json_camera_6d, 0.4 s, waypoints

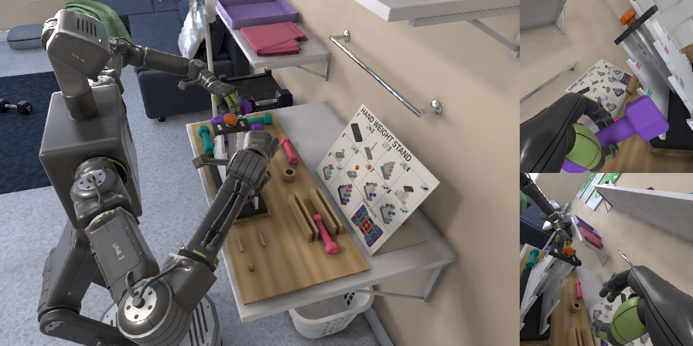R -7 -33 941, 9 36 93, 15 -93 34, 35, tips 15 22 124, 24 72 125, 6 72 125, -10 40 66, -21 39 60. L -107 -222 1446, 39 86 34, -67 1 74, 23, tips 14 -27 124, 25 -65 125, 7 -66 125, -11 -43 56, -22 -42 51. Base. Camera 953, -1 -75 -66
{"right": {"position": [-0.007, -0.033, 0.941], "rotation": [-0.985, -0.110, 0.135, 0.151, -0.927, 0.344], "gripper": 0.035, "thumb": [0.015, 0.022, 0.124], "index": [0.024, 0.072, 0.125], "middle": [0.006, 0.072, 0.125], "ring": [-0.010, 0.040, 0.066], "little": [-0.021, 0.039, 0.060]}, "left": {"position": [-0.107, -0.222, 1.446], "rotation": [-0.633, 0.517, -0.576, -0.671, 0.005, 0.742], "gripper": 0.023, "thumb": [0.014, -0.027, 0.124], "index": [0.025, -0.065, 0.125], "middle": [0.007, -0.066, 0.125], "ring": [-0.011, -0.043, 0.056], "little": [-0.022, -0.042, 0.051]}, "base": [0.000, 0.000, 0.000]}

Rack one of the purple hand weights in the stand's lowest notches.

{"right": {"position": [-0.008, -0.033, 0.941], "rotation": [-0.985, -0.110, 0.135, 0.150, -0.927, 0.343], "gripper": 0.035, "thumb": [0.015, 0.022, 0.124], "index": [0.024, 0.072, 0.125], "middle": [0.006, 0.072, 0.125], "ring": [-0.010, 0.040, 0.066], "little": [-0.021, 0.039, 0.060]}, "left": {"position": [-0.112, -0.216, 1.439], "rotation": [-0.694, 0.477, -0.540, -0.609, 0.011, 0.793], "gripper": 0.008, "thumb": [0.021, -0.069, 0.103], "index": [0.021, -0.045, 0.118], "middle": [0.005, -0.047, 0.116], "ring": [-0.011, -0.043, 0.056], "little": [-0.022, -0.041, 0.052]}, "base": [0.000, 0.000, 0.000]}
